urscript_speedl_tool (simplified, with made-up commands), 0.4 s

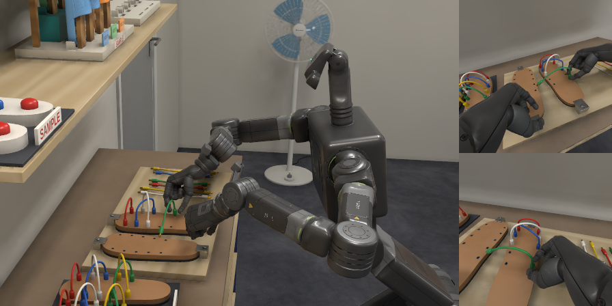R -129 851 1703, -11 86 -49, -97 1 24, 7, tips 18 33 124, 16 65 125, 7 44 64, -10 42 57, -22 41 51. L -46 824 1523, 4 88 47, 100 0 -10, 10, tips 15 -29 124, 15 -64 125, 6 -43 74, -10 -40 66, -21 -39 60. Base. Camera 911, 1 37 93, 100 -3 0

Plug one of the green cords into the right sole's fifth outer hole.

right: speedl(in_tool([0.019, -0.001, -0.021, -0.01, -0.39, 0.00]), a=5)
right: rq_move(237)
right: set_thumb([-0.003, -0.001, 0.000])
right: set_index([0.000, -0.002, 0.000])
right: set_middle([0.000, -0.002, 0.009])
right: set_ring([0.000, -0.002, 0.013])
right: set_little([0.001, -0.002, 0.010])
left: speedl(in_tool([0.000, 0.000, 0.000, 0.00, 0.00, 0.00]), a=5)
left: rq_move(229)
left: set_thumb([0.000, 0.000, 0.000])
left: set_index([0.000, 0.000, 0.000])
left: set_middle([0.000, 0.000, 0.000])
left: set_ring([0.000, 0.000, 0.000])
left: set_little([0.000, 0.000, 0.000])
set_base([0.000, 0.000, 0.000])
